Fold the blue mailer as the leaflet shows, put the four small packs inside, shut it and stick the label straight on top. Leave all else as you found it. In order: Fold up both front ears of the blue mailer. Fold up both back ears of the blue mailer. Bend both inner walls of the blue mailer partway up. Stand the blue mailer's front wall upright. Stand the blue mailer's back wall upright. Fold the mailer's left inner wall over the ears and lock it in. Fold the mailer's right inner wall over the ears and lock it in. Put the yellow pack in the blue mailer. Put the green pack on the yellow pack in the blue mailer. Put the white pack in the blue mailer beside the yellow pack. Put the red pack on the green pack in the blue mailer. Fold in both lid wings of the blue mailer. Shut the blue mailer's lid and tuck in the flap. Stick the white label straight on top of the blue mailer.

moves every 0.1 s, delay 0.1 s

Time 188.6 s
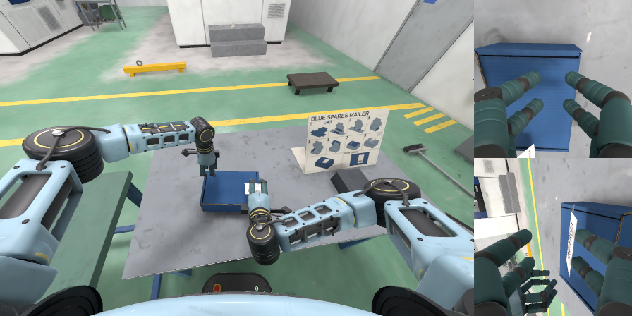C550 R514626319505550587499587450046t519469631i519531631m481530631r481470631e585586287 L471639349500600499502501600023t519520631i519480631m481481631r481520631e417559300 E500550

R461499533 L503502502t500496500i500505500m500506500r500495500
R464501531 L503502501t500496500i500505500m500506500r500495500
R472506524 L504502500t500496500i500505500m500506500r500495500
R482512515 L504502499t500496500i500505500m500506500r500495500
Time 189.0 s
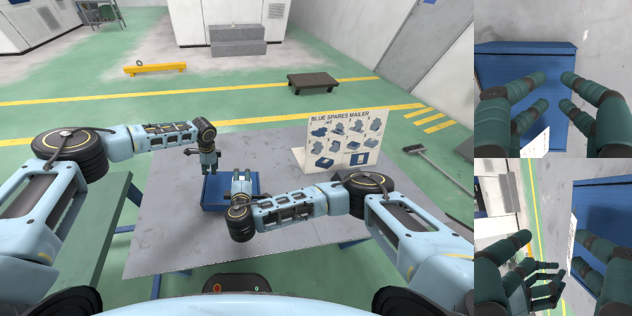C550 R502626330506550586499587450046t519469631i519531631m481530631r481470631e574586292 L472640350500600500502500600013t519515631i519486631m481488631r481514631e419560300 E500550

R491517505i500501500 L504501499t500496500i500505500m500506500r500495500
R497519497 L504501499t500496500i500505500r500495500
R499519491 L505501499t500496500i500505500r500495500
R500519488 L505501498t500496500i500505500r500495500
